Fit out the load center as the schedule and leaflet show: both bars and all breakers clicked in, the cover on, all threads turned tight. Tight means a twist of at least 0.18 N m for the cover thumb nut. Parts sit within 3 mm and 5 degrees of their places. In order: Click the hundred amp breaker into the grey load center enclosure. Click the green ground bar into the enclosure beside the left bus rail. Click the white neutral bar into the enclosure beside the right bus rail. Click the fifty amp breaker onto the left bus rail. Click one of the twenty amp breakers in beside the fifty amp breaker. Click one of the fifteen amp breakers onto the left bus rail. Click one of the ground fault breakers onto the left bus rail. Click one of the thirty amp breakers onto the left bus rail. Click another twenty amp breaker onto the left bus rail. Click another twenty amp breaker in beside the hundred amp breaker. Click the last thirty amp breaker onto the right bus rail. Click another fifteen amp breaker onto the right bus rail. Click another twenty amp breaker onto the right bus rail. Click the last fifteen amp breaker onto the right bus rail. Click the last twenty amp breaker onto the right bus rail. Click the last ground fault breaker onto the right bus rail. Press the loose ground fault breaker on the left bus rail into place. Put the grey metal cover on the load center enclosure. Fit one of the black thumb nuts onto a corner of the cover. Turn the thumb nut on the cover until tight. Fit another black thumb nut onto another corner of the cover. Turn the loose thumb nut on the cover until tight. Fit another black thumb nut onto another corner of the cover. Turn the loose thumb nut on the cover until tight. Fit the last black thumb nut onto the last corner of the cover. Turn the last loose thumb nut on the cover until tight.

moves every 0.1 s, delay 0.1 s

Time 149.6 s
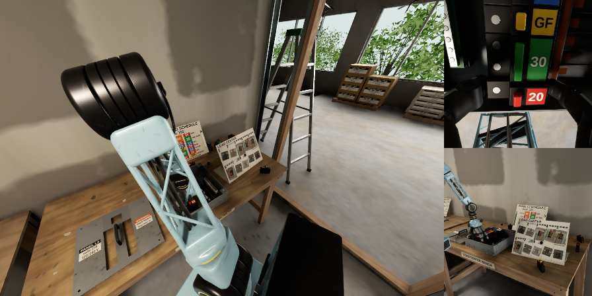C533 R457682381508600505580490560069t500453676i530599675m500545678r470598675e460514317

R500510500
R500509500
R500512500
R500512500
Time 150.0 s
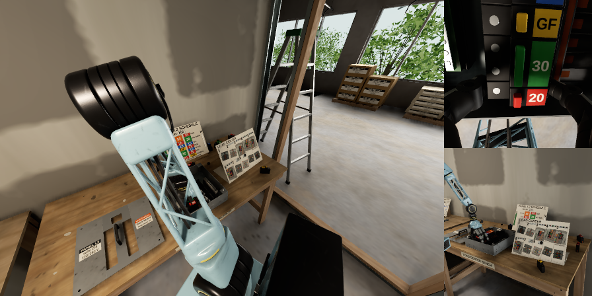C533 R457685381508600506580490560069t500453675i530599675m500545677r470598675e458516320

hold
R500511501500500499500
hold
hold
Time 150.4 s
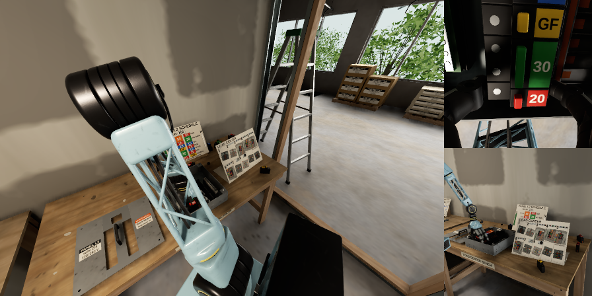C533 R457685381508600506580490560069t500454675i530599675m500546676r470598675e458516320

R501503501
R501496501
R501496501
hold
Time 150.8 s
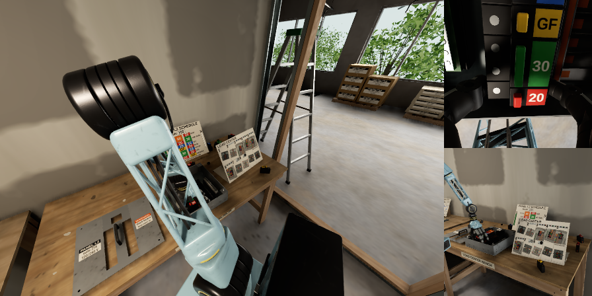C533 R457684380508600506580490560069t500453675i530599675m500545677r470598675e459515318

R500497500i500499500m500457488
hold
R500498500t500522496m500467492
R500500500t500508499i500501500m500488498
R500502500t500499500m500499500
R500501500m500501500
R500500500t500499500
R500498500
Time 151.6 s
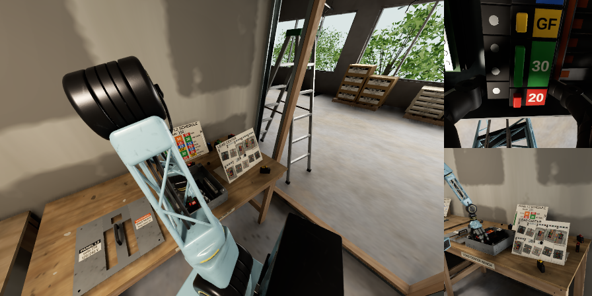C533 R457684381508599506580490560073t500450675i530599675m500547677r470598675e458516319

R501495501t500497500m500502500
R501490501t500493500i500508495m500506500r500509495
R501484501t500489500i500514491m500511500r500515491
R499475501t500488500i500519487m500512500r500519487
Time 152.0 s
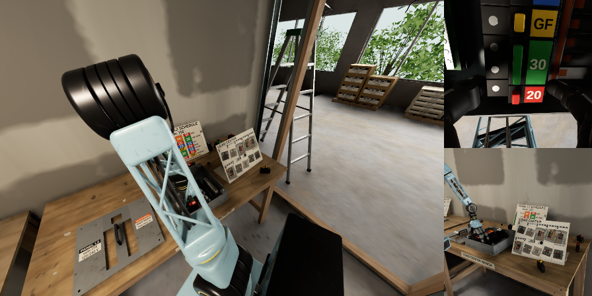C533 R458682381508600506580490560078t500447675i530600674m500549678r470600675e460515317

R497468504t500490500i500515489m500510500r500516488
R492469523500498500500t500494500i500512491r500511491
R489477544500496500500i500508494r500508494
R486488559499494500500t500499500
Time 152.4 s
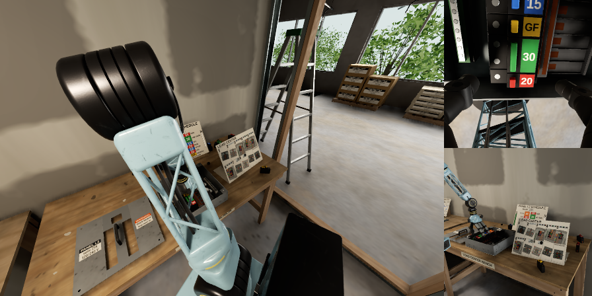C533 R456671385508600507579490560102t500436676i530620661m500561678r470620661e467511311

R487495562499493500500r500503498
R487499563500493500500
R487501563500493501500i500501499
R487501563500492501500
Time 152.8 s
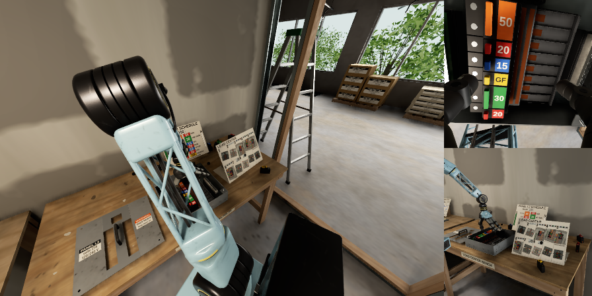C533 R451667409507600506573491567103t500435676i530623658m500562678r470625657e458517323

R488500563500491501500
R488500563501491501500i500502498r500502498
R488501563501492501500
R488501563501492501500
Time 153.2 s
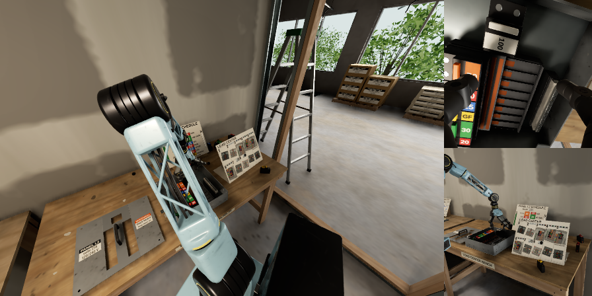C533 R445667434506600505565492576103t500435676i530623659m500562678r470623658e452527340

R487501562500492501500
R487503562501492501500
R488507562501493501500
R489515559501493501500
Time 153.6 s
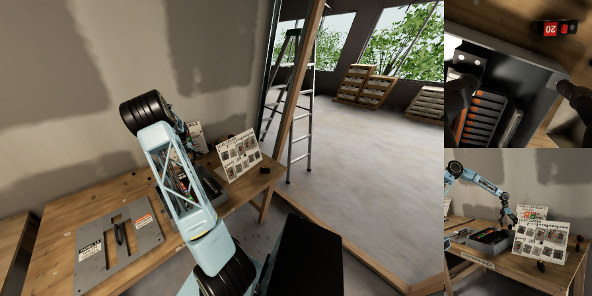C533 R440668460505600505556493583103t500435676i530623659m500562678r470623659e449539358

R491523553501494501500
R494528535501496501500
R497526517501498501500
R499516505
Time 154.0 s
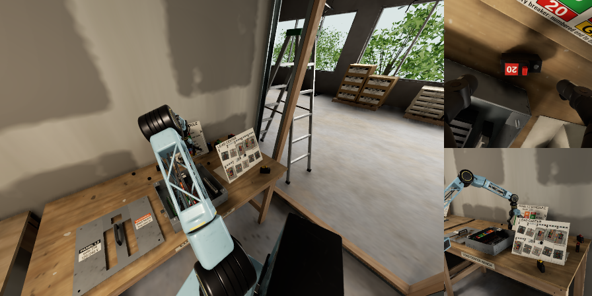C533 R437676480504600505549494587103t500435676i530623659m500562678r470623659e448555374

R499506501
hold
hold
R503511499t500502500i500502498m500497500r500502498
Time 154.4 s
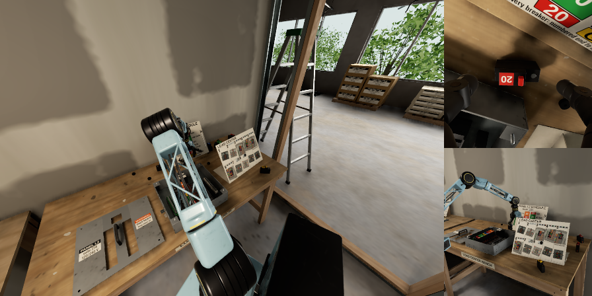C533 R436680482504600506548493588103t500435676i530623659m500562678r470623659e448558376

R505522498t500505500m500494500
R506529498500501500500
R504527499t500504500m500494500
R502521500
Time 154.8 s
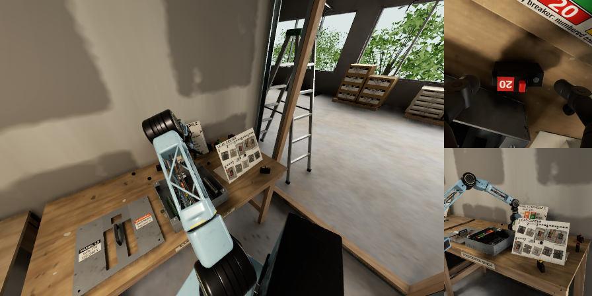C533 R438688481504600506548493587096t500438676i530622659m500558678r470622659e447560378

R501514501t500502500
R500507500t500502500
Rt500503500
Rt500499500
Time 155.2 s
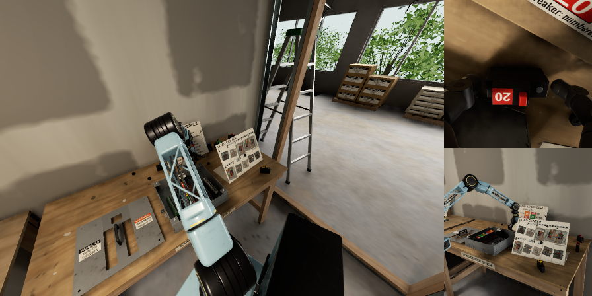C533 R439694482504600506549493587090t500441676i530622660m500554678r470622660e447564380

Rt500504500i500502498m500491500r500502498
Rt500501500i500503497m500498500r500503497
Rt500505500m500496500
Rt500507500m500495500
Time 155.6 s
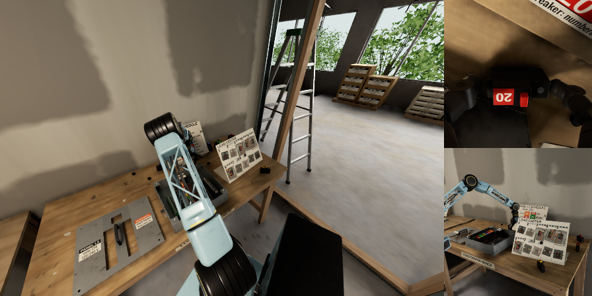C533 R438694481504600506549493587083t500443676i530621660m500550678r470621660e447563380

Rt500510500m500491500
Rt500511500m500489500
Rt500507500m500502500
Rt500509499i500502498m500485498r500502499
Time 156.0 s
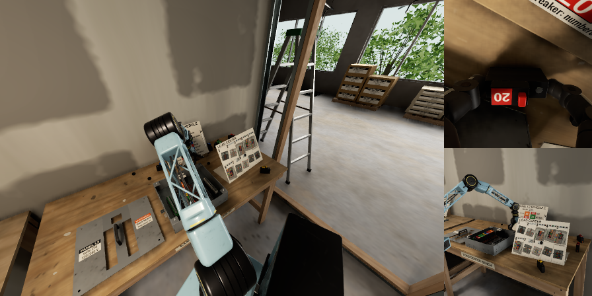C533 R438694481504600506549493587072t500449676i530621660m500545678r470621660e447563380

Rt500519497i500498501m500468493r500498502
Rt500526494i500494505m500455486r500494505
Ri500493505m500457487r500492506
Rt500529494i500494504m500456486r500492506
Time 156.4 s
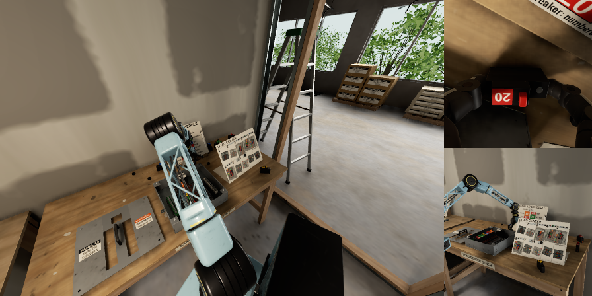C533 R438694481504600506549493587069t500451676i530616664m500544678r470620661e447563380

Ri500496503r500492505
Ri500499501r500492505
R500497500r500492505
R500485500r500492505
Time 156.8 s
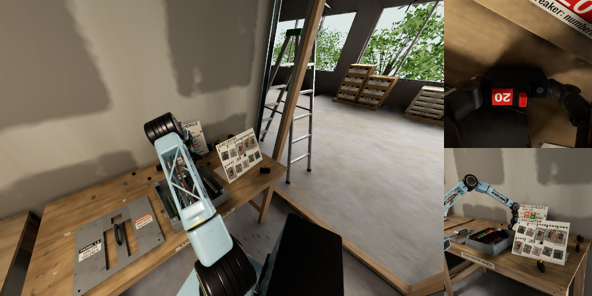C533 R438694481504600506549493587069t500452676i530608671m500544678r470609669e447563380

R501470498500501500500r500492505
R502454492500504500500
R505446485500506500500
R507444475500508500500
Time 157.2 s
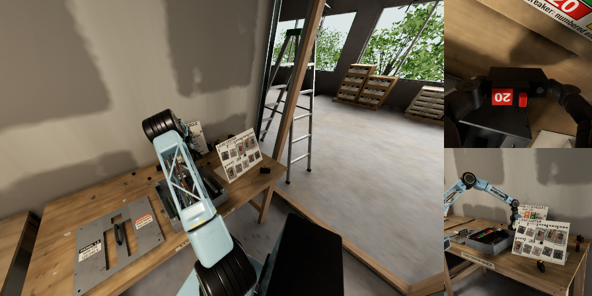C533 R439684480504600506551493586069t500452676i530608670m500544678r470601674e448558376

R510449466500509500500
R513457457499510500500
R514466451499511500500
R515479445499511499500
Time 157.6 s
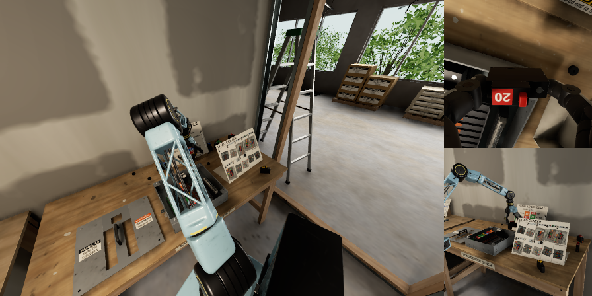C533 R443663468504600507561493579069t500452676i530608670m500544678r470599675e451541361

R516492442499511499500
R516508443499510499500
R516522447499510500500
R514535454499509500500
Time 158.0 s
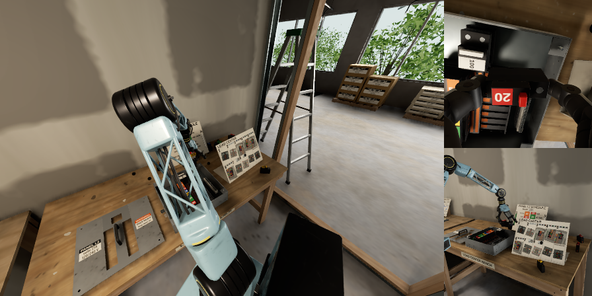C533 R449659445505600506572492569069t500452676i530608670m500544678r470599675e454527344

R511541464499507499500
R506539479499505499500
R502531491
R501517498499501500500
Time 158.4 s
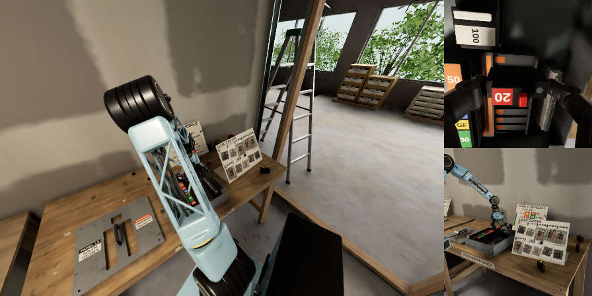C533 R453674430505600505579493561069t500452676i530608670m500544678r470599675e453527342

hold
R500499500
hold
R500500501
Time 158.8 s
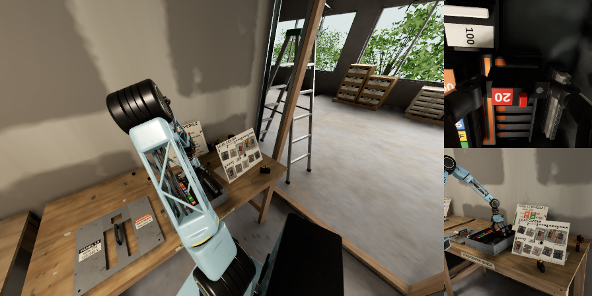C533 R454679430505600504579493560069t500452676i530608670m500544678r470599675e452529344

R498502504
R496505507
R497507506
R498508504
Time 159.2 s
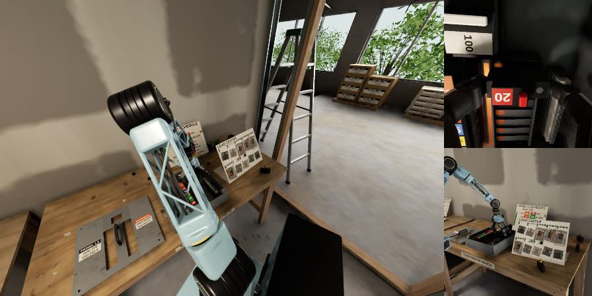C533 R453680432506600504579493560069t500452676i530608670m500544678r470599675e451530345

R499508501500500500500
R499509500
R500510500
R500509500
